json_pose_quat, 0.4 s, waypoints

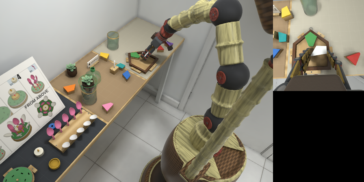R 646 -173 55, 38 11 -92, 27 -96 0, 63. Camera -65 672 950, 44 -49 -76, -66 -75 10
{"arm": {"position": [0.646, -0.173, 0.055], "rotation": [0.029, -0.970, -0.131, -0.202], "gripper": 0.063}}

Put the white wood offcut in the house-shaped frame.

{"arm": {"position": [0.646, -0.175, 0.043], "rotation": [0.029, -0.971, -0.126, -0.202], "gripper": 0.056}}
